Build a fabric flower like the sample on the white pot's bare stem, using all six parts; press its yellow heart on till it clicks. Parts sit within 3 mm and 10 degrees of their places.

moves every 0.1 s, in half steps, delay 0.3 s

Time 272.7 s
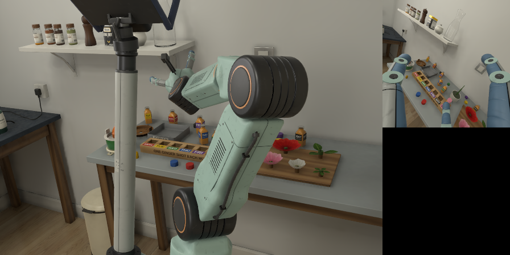C522 R483573542490507599599504510142t500418647i571541647m429541647e522546403

hold
B501501501
B503505504
B506510508
B510515512
B513519515
B516523519
B518527522
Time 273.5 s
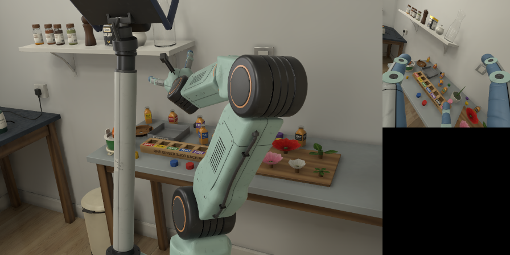C522 R481573544489506599599504511142t500418647i571541647m429541647e522546405

B520530525
B521532527
B523534528
B524537530
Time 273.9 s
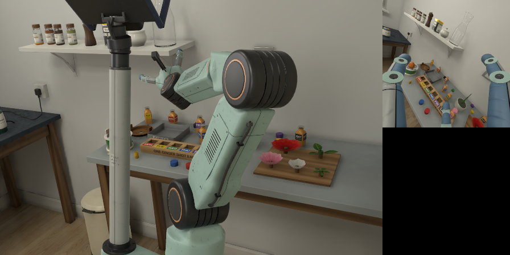C522 R473573554483506598599504516142t500418647i571541647m429541647e521546418

B525538531
B525539531
B525539531
B525538531
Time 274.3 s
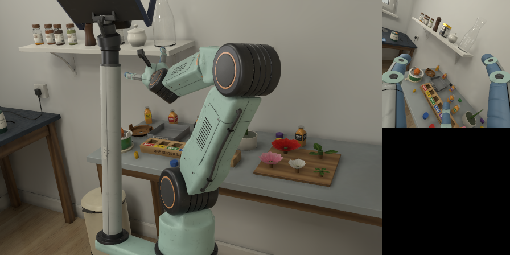C522 R458573568475507597597504525142t500418647i571541647m429541647e518546437

B524536530
B522533528
B520531525
B519528523
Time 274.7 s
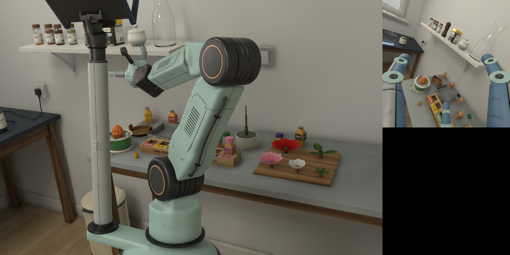C522 R440573583466507594594504534142t500418647i571541647m429541647e512546457

B516524520
B514520516
B511515513
B507511509
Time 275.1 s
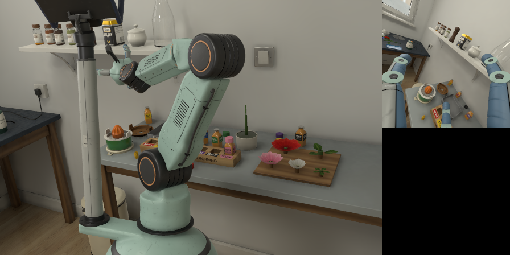C522 R425573593459507591591504541142t500418647i571541647m429541647e506546474

B504506505
hold
hold
R526504510497506497500t500503500i497498500m503498500
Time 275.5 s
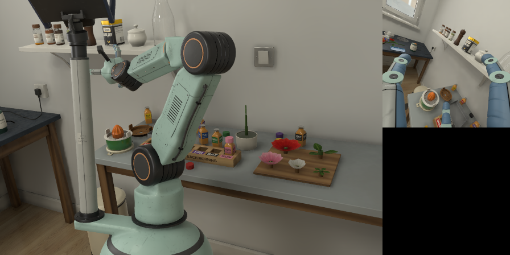C522 R416573599455507589589504545142t500418647i571541647m429541647e503546482

R552510522496512493500t500512500i490494500m510494500
R569514527495518490500i490494500m510494500
R579516530491520489500t500510499i491495499m509495499
R591518531487522488500t500507499i491495499m509495499
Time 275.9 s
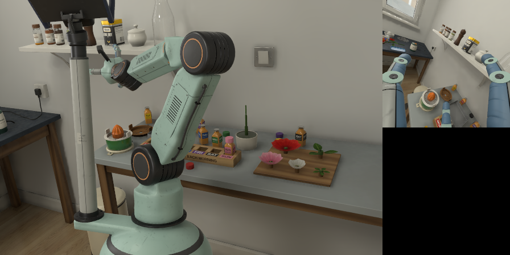C522 R418574599457508590590503543142t500419647i570540647m430540647e502546481

R597522531485524487500t500506500i490495500m510495500
R602524530485526487500t500505500i489494500m511494500
R603526526483526487500t500506500i489494500m511494500
R604526522481526488500t500507500i490494500m510494500
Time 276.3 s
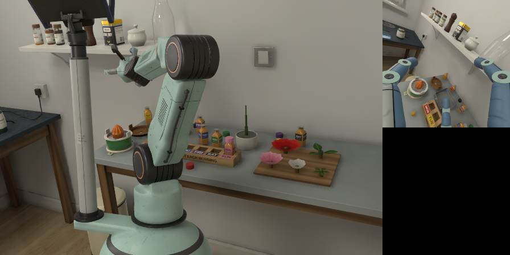C522 R435577605470517594595498531117t500433646i557533647m443533647e491545471

R605526519478526489500t500508500i490494500m510494500
R606528515478526491500t500509500i490494500m510494500
R607530513475524493500t500509500i490494500m510494500
R606532508474522495500t500509500i490494500m510494500
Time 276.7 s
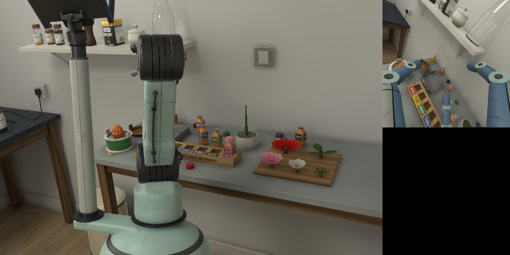C522 R457583610490531595599492513092t500440646i544526646m456526646e474543467

R607534505474522495500t500512500i490494500m510494500
R604532501474522496500t500512500i490494500m510494500
R605534498471522500500t500512500i490494500m510494500
R606536494470522502500t500512500i496497500m504497500
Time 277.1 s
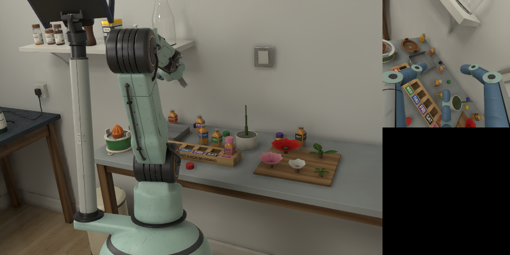C522 R480589613508547588599487498067t500451646i533519647m467519647e458539475

R605536491472520504500t500512500i495497500m505497500
R601536488473520507500t500512500
R600538486473518507500t500505498i490495496m510495496
R599538483472518509500t500504500i498499500m502499500
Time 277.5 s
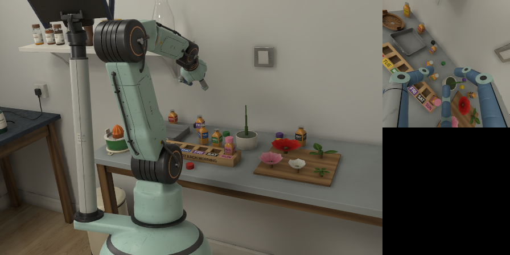C522 R502597612520564574598485486041t500466647i522513647m478513647e451535490

R600538479472518510500t500506498i492495497m508495497
R598538479474516511500t500514495i485491492m515491492
R598538479474514511500t500500501i503502501m497502501
R598538479475512514500
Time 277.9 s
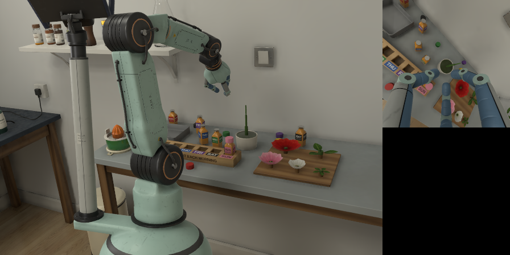C522 R524605608524579556596488476024t500476646i516509645m484509645e455533508

R597540481477512514500
R598540479479512515500
R598538479480510513500
R598538479480510513500
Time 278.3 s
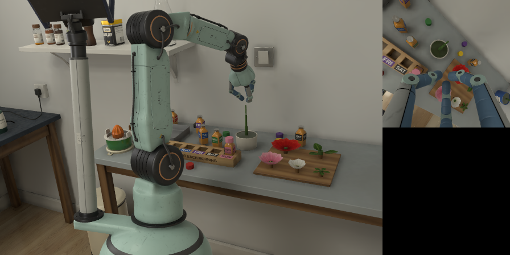C522 R545614602521590538594492468018t500481646i514508645m486508645e468535524

R598540479482510511500
R598540479484508512500
R599540477485506510500
R600542478485506508500
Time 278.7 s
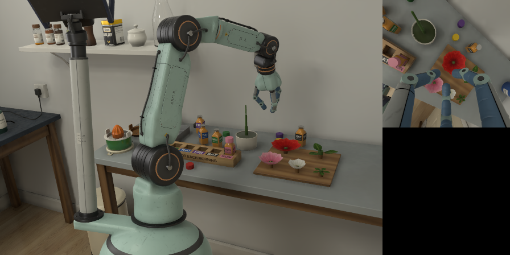C522 R567623597512597522592497461027t500478647i519511646m481511646e488542537

R598540479488506507500
R596540478488506505500
R591540481489504503500
R573538484491502502500
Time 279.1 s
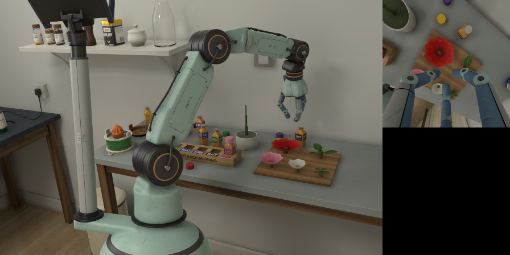C522 R588631591504599510590500457027t500478647i519511646m481511646e509555545

R551538488495502503500
R531538493
R520538497
R508522500
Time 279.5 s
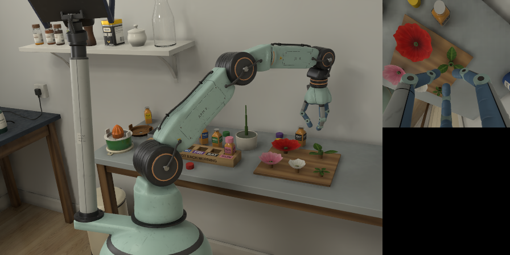C522 R606640586500600501589500454027t500478647i519511646m481511646e528574548

hold
R500500500
hold
R500500500
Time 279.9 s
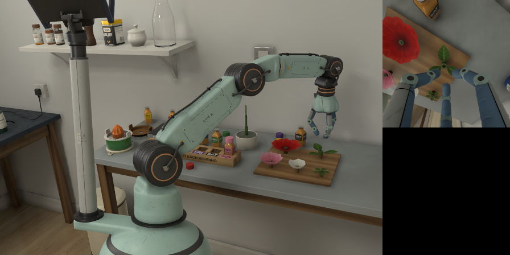C522 R611647585499600500588501453027t500478647i519511646m481511646e533581548

R500498500498500499500
R496512499
R492536498
R491552495
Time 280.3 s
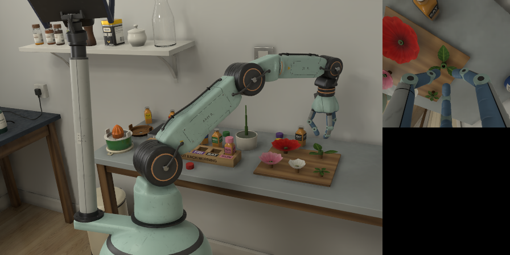C522 R611647585500600500588500453027t500478647i519511646m481511646e533581548

R491554495
R495548496
R496540499
R498532499
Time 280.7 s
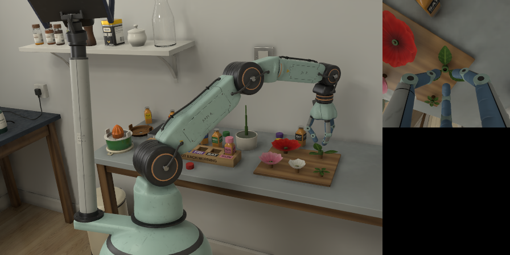C522 R610655585500600500588500453027t500478647i519511646m481511646e532580549

R500526500
R500518500
hold
hold
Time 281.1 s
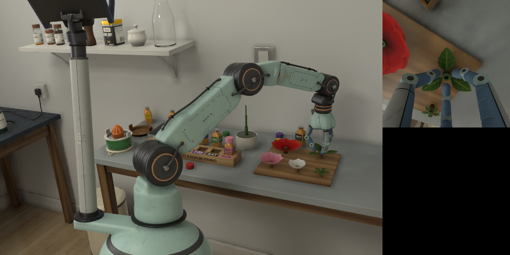C522 R609664584500600500588500453027t500478647i519511646m481511646e532581549

hold
hold
hold
R499500502
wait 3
Rt500505500i496498500m504498500
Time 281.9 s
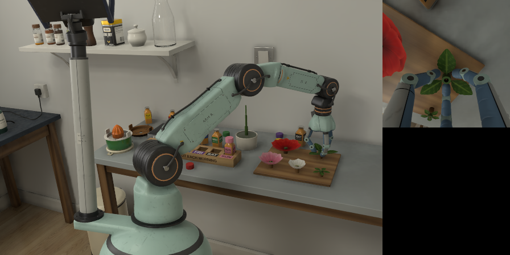C522 R609665585500600500588500453027t500478647i519511646m481511646e532581550

hold
Rt500505500i496498500m504498500
Rt500504500i496498500m504498500
Rt500503499i497498499m503498499
Rt500501500i498498500m502498500
Rt500503498i497498498m503498498
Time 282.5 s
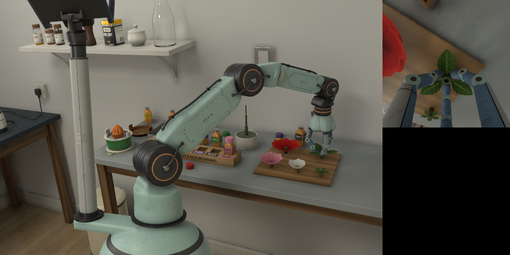C522 R609665585500600500588500453019t500483647i515509646m485509646e532582550

Rt500506497i493496496m507496496
Rt500509496i490494494m510494494
hold
R500496500
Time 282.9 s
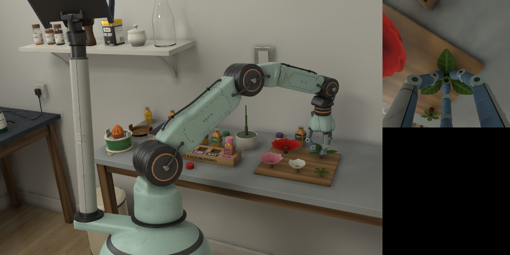C522 R609665585500600500588500453015t500485647i514508646m486508647e532582550

R500488500t500507497
R500480500i491495496
R500472500
R500462500
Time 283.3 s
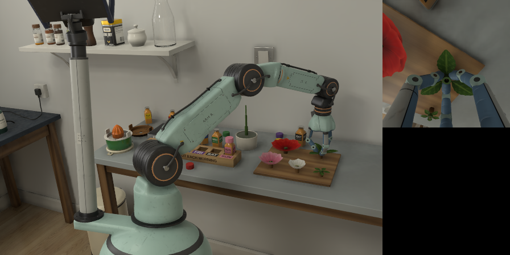C522 R609665585500600500588500453013t500486646i513507645m487508645e532581550

R500448500
R500454500
R502476501
hold
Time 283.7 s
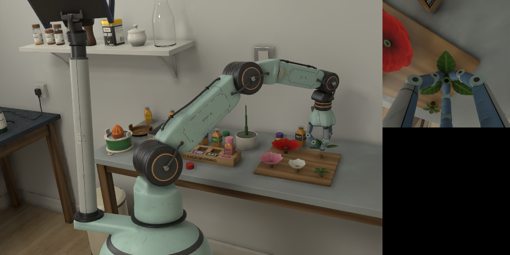C522 R609659585500600500588500453012t500486646i512507646m487507645e531580549

hold
hold
R491472508
R482446518501500498500
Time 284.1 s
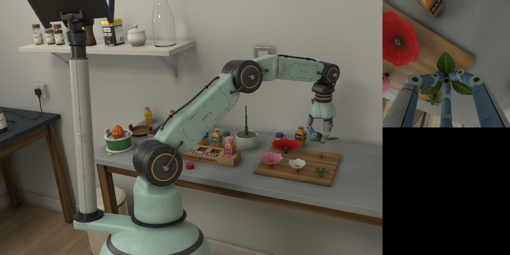C522 R609653585500600500588500453012t500487646i512507646m487507645e531579549

R465444533498498499500
R450454550498496501500
R441462560499496502500
R438460563499494502500
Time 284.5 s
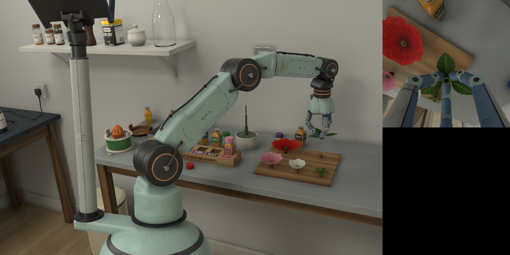C522 R608647586500600500588500453012t500487646i512507646m487507645e529576549

R438460563499494504500
R438462563499494502500
R435460564499492502500
R435458564500492500500
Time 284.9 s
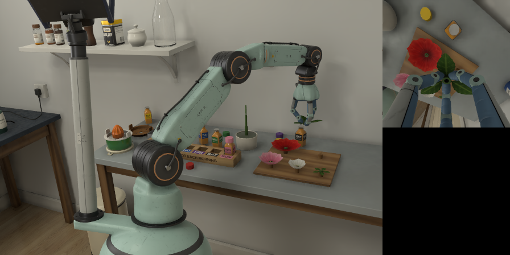C522 R595638599500600499590500456012t500487646i512507646m487507645e522571553

R438462563502494501500
R438462561502494501500
R445468553502494501500
R450476544500494500500
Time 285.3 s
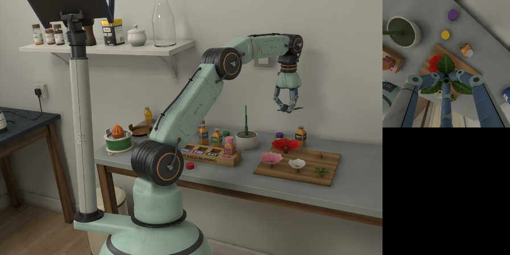C522 R582629612499600498592500461012t500487646i512507646m487507645e515569558

R455484533499496502500
R462490524
R475496514500498500500
hold
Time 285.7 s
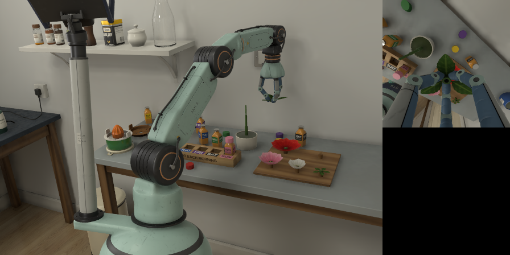C522 R570622624499600499594500465012t500487646i512507646m487507645e510568563

hold
hold
R466500501
R435500502499500502500
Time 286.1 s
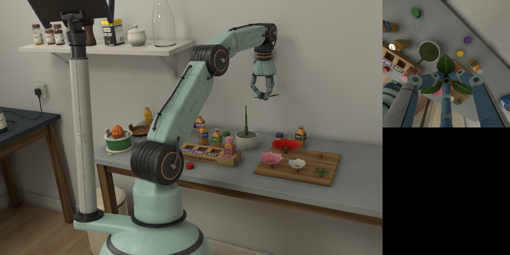C522 R564621628499600499594500467012t500487646i512507645m488507645e507567564

R427498499
R440500499i491496495m508495496
R454502499
R466506501
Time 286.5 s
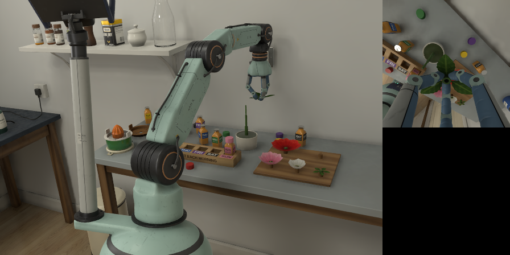C522 R557621628499600499594501467012t500487646i512507645m488507645e502563562

R481512501500500500500
R492518500
R498514499
hold
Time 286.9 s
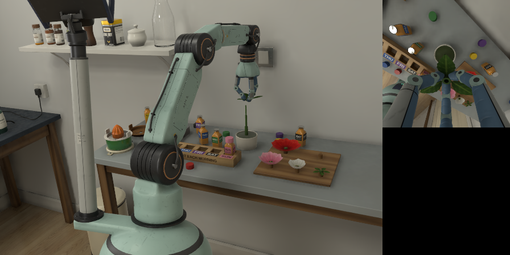C522 R547622628498600498594501467012t500487646i511507645m487507645e495557559

hold
hold
R498504501
R497510503t500507496i493496496
R498512501
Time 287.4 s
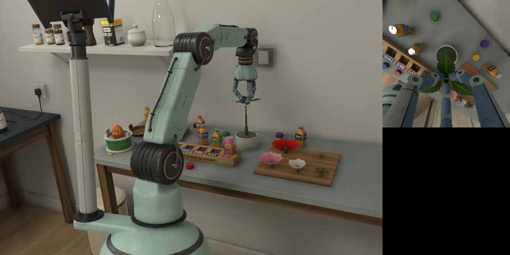C522 R545624628499600499594501467012t500487646i511507645m487507645e495556559

R500514500
R500514500
R500516500
R502524501
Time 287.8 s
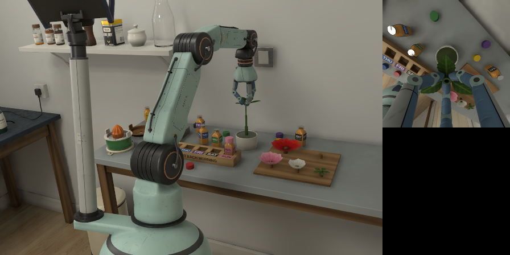C522 R545626628499600498594501467012t500487645i512507645m487507645e495556559

R502530501
R502530501
R500526500
R499516502
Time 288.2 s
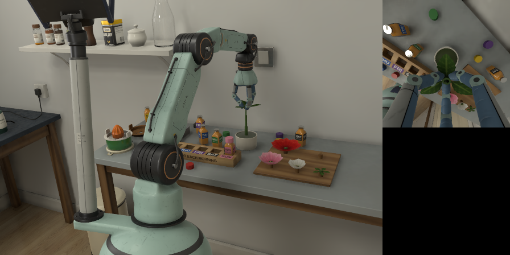C522 R545630628498600498594501467012t500487645i512507645m487507646e495557560

hold
Ri493495496m510496495
hold
hold
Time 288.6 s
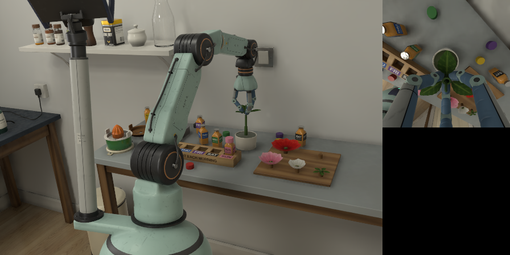C522 R545635628499600498594501467013t500487645i512508645m486507646e495557560

hold
hold
hold
hold
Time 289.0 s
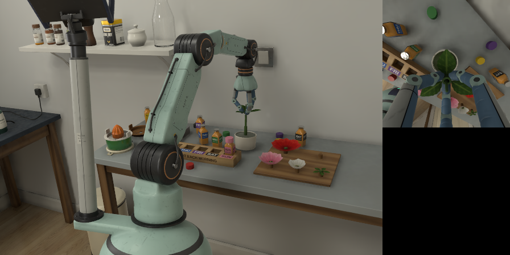C522 R545635628499600498594501467013t500487645i512507645m487508646e495557560

hold
hold
hold
hold
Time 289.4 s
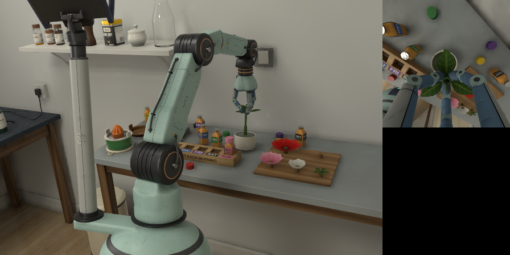C522 R545635628499600498594501467013t500487645i513507645m487508646e495557560

hold
hold
hold
Rt499507497i491496495
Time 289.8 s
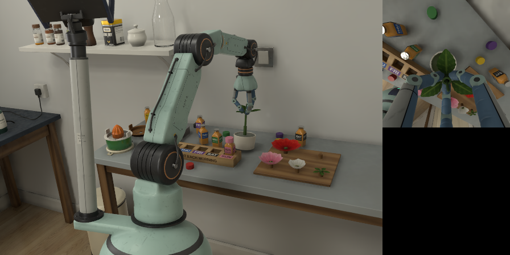C522 R545635628499600498594501467013t500487645i513507645m487508646e495557560

hold
hold
hold
hold
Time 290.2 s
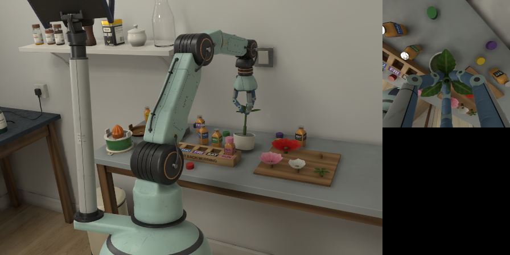C522 R545635628499600498594501467013t500487645i513507645m487508646e495557560

hold
hold
hold
hold
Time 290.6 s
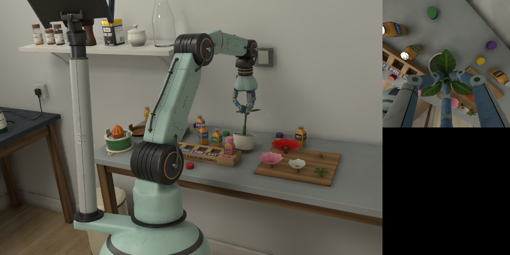C522 R545635628499600498594501467013t500487645i512508645m487508646e495557560

hold
hold
hold
hold
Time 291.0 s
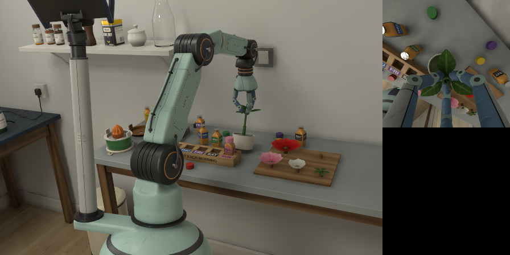C522 R545635628499600498594501467013t500487645i512508645m487508646e495557560

hold
hold
hold
Rt499506497i491496496m511494495
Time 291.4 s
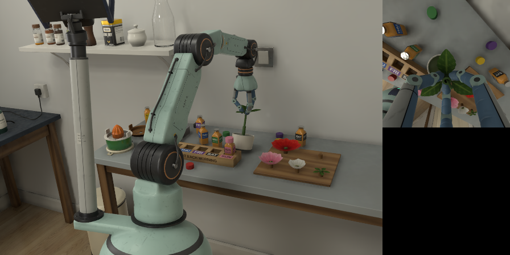C522 R545635628499600498594501467013t500487645i512508645m487508646e495557560

hold
hold
hold
hold
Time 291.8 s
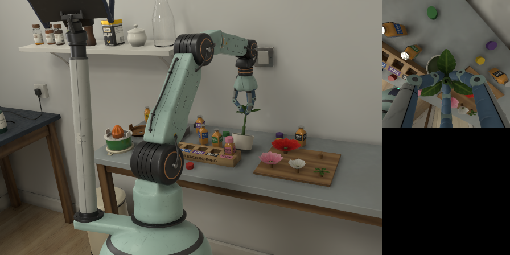C522 R545635628499600498594501467013t500487645i513508645m487508646e495557560

hold
hold
hold
hold
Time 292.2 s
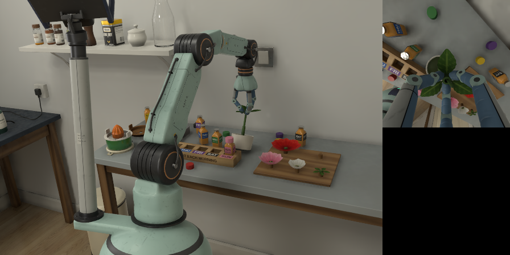C522 R545635628499600498594501467013t500487645i513508646m487508646e495557560

hold
hold
hold
hold
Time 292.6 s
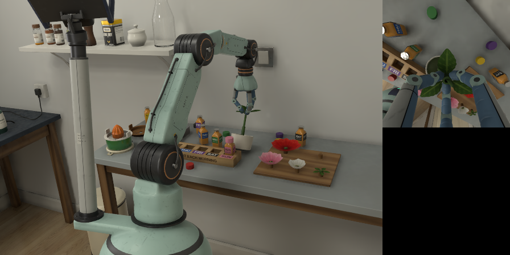C522 R545635628499600498594501467013t500487645i513508646m487508646e495557560

hold
hold
hold
hold
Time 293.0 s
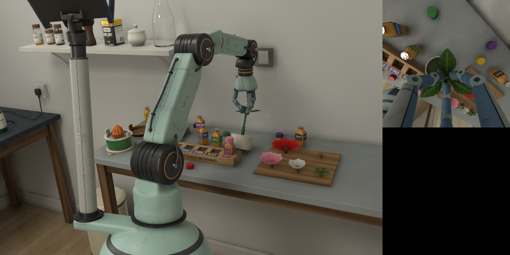C522 R545635628498600498594501467013t500487645i513508646m487508646e495557560

Rt499505498i492496496m509496495
Rt499503499i494497497m508497496
Rt499503499
Rt499504499
